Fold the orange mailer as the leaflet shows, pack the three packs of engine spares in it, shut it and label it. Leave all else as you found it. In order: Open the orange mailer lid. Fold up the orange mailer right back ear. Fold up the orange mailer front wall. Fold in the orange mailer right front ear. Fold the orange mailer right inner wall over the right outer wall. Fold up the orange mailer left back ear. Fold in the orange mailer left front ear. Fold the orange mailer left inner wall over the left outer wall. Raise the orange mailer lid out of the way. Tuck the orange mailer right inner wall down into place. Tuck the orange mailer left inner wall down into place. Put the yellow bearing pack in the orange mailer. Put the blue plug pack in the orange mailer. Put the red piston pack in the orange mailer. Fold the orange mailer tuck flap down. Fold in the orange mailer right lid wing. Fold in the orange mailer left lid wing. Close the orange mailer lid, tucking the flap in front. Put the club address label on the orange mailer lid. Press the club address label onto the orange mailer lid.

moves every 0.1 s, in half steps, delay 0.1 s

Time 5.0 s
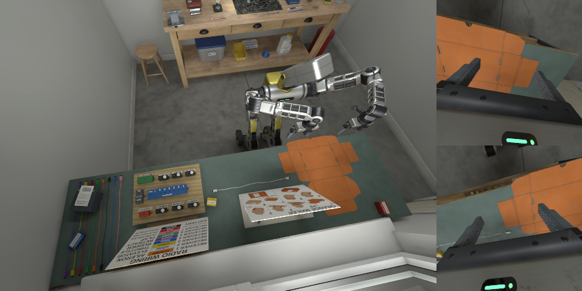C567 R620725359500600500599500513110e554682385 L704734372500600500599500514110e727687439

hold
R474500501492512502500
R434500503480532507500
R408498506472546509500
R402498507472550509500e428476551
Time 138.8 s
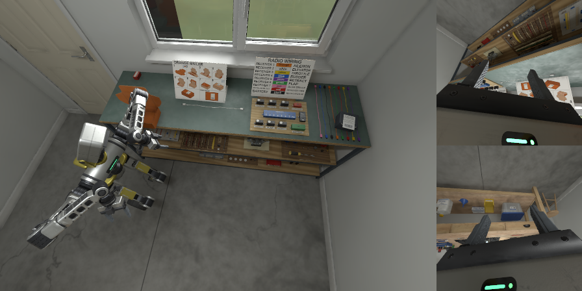C564 R361762269514585449596501527080e302719246 L401762384543585530442500582080e374718436

B433497552
B434497551
R500500500 B436497549
B440497546
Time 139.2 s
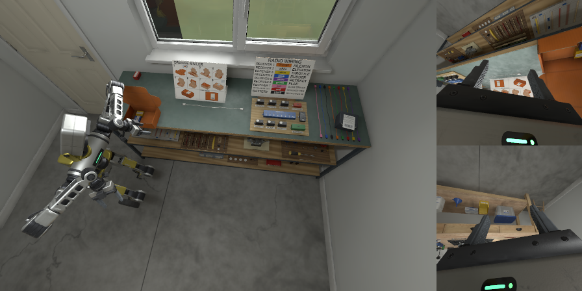C564 R345762288522585452591501541080e292719256 L367762408538585537430500572080e332718455

B445497542
B452498537
B460499531
L502500499 B469500525
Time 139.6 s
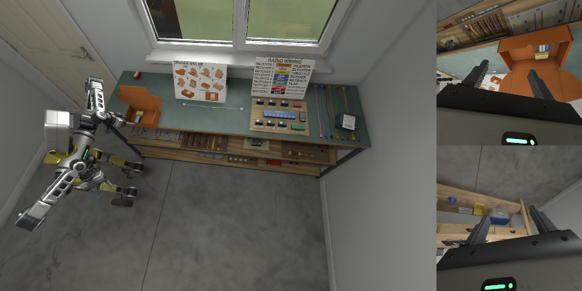C564 R331762301527585455585500552080e281719263 L338762422533585541422500563080e296718465

B479500517
R501502497 L503500497 B489500509
hold
hold
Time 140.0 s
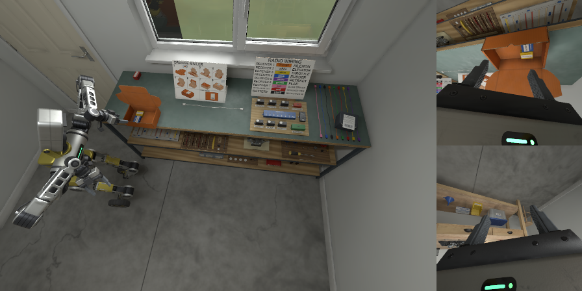C564 R326762305530585456583500556080e277719265 L328762426531585543419500559080e280718468

hold
hold
hold
L528460524508504493497
L557418546516508486500
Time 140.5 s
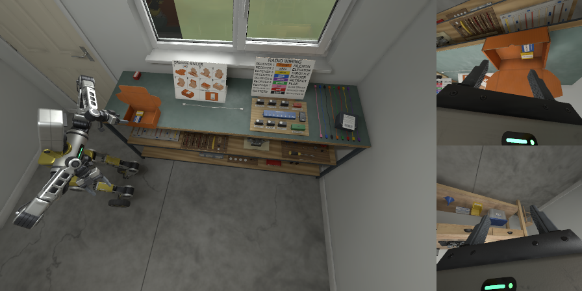C564 R326762305529585456583500556080e277719265 L328762426531585543419500559080e280717468

L564404556519508483500e487492498
L564404556521508482500e487488494
L564402556523510481500e492490494
L563404558523510481500e492492496
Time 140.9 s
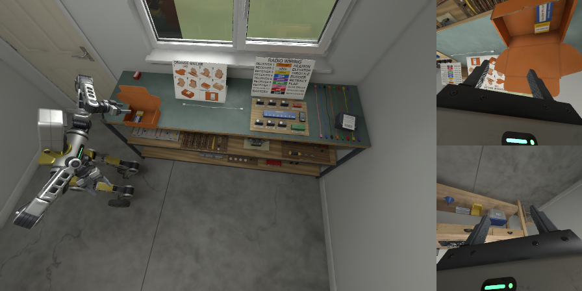C564 R326762305529585456583500556080e277719265 L341743437543574551423501564077e278716468

L555410570522510479500e486500507
L540416583522510479500e478508521
L518434598516506486500
L496454608e477536549
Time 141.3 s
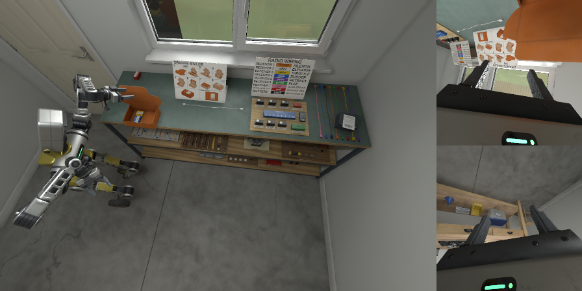C564 R326762305529585456583500556080e277719265 L353723452557558558428501570077e275716470

L478476612e476550557
L464490615502500499500e475560560
L457494613e474566558
L457498611e475564549
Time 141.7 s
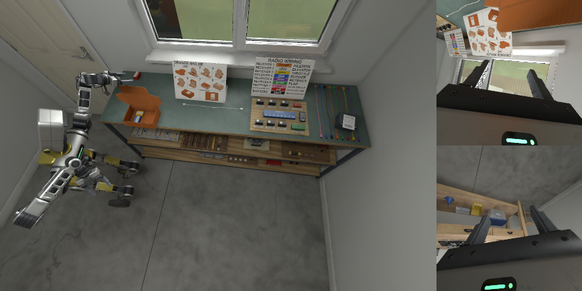C564 R326762305529585456583500556080e277720265 L349716477559555559429500570077e269726481

L457500611e479562542
L455500612e482562534
L455508612e485562529
L456518609500498500500e483560525
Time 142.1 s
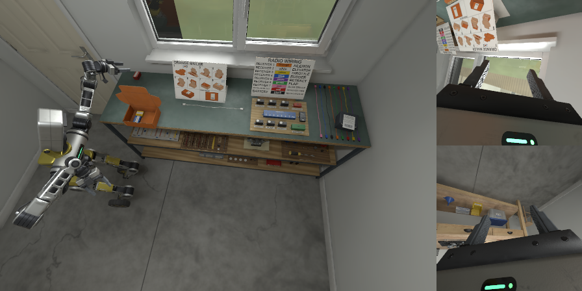C564 R326762305529585456583500556080e277719265 L339715501559554559429501571077e265740491

L455536605497494503500
L454554597491488505500
L454572586486482507500
L457586575483478510500
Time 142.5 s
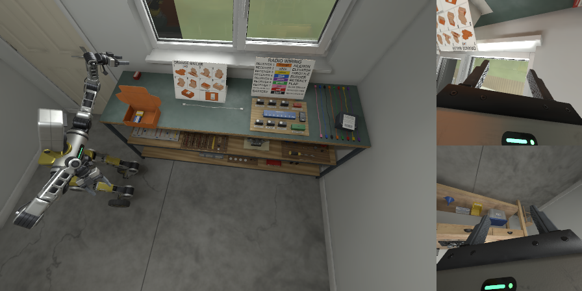C564 R326762305529585456583500556080e277720265 L329723525556558560426501567077e260753496

L458596566483476510500
L458600562483476510500
L459602559483478510500
L461602558483478510500
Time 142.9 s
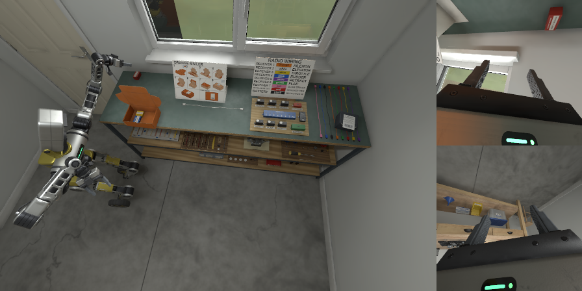C564 R326762305529585456583500556080e277720265 L320743540541569560416504553077e255764498

L461602558482478509500
L459600559482478509500
L459600559484478510500
L461600556484478510500
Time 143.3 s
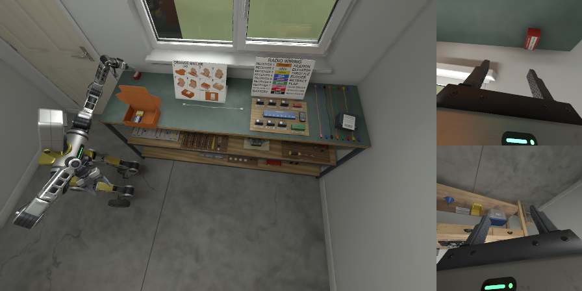C564 R326762305529585456583500556080e277720265 L311766553526580555408504538077e251772498

L461600556483478510500
L462592554484480510500
L475556532491488505500
L493518509496496501500
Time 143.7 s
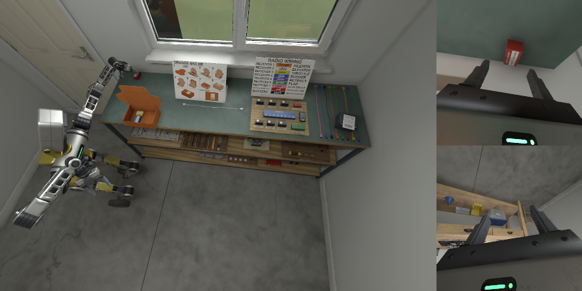C564 R326762305529585456583500556080e277720265 L302788566511588547403500522077e249774498

hold
L502498499
L501504504
L505526515
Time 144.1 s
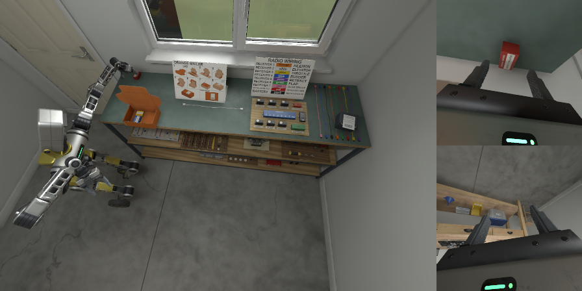C564 R326762305529585456583500556080e277720265 L301790567509588546402500520077e249774498

L509552526
L510566533
L510562533500502500500
L507548525
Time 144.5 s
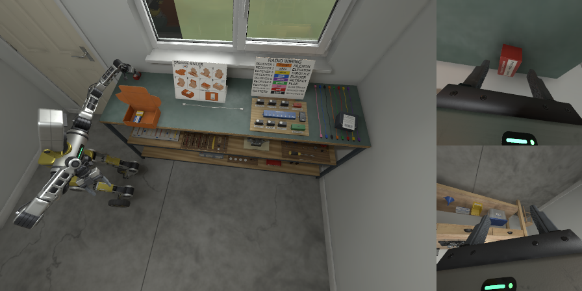C564 R326762305529585456583500556080e277720265 L303800572509588546402500520077e249774498

L504534518502500499497
L503518508
L501504502500500500497
hold
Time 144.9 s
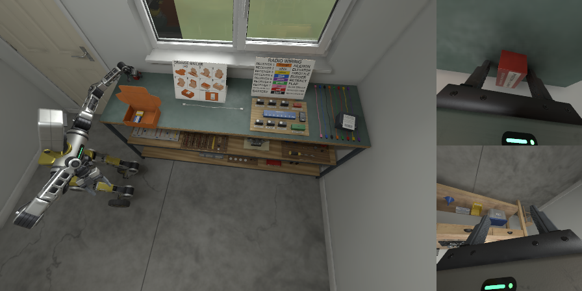C564 R326762305529585456583500556080e277720265 L304808576509588546402500521074e251773498

L500500500500500500497
hold
L500500500500500500497
hold
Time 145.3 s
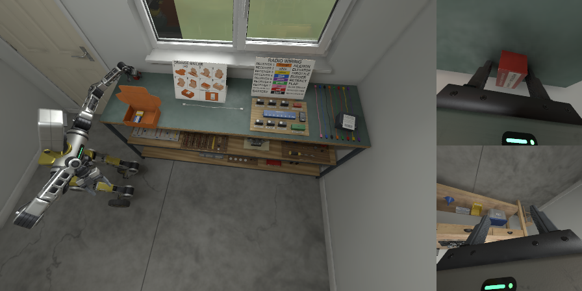C564 R326762305529585456583500556080e277720265 L304808576509588546402500521068e251773498

L500500500500500500497
hold
L500500500500500500497
hold
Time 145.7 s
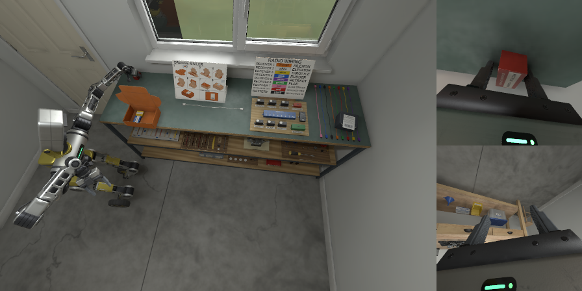C564 R326762305529585456583500556080e277720265 L304808576509588546402500521062e251773498

L500500500500500500497
hold
L500500500500500500497
hold
